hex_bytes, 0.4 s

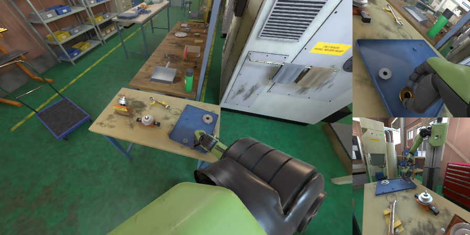R 138 730 340, 0 100 0, -9 0 100, 27, tips 15 26 124, 24 68 125, 6 68 125, -10 41 62. Base. Head -32 54. Camera 1614, 0 80 59, 100 0 0

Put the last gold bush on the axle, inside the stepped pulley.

8008008008008008008917FF7A880C80085980080085C80D8007F3830800800800800800
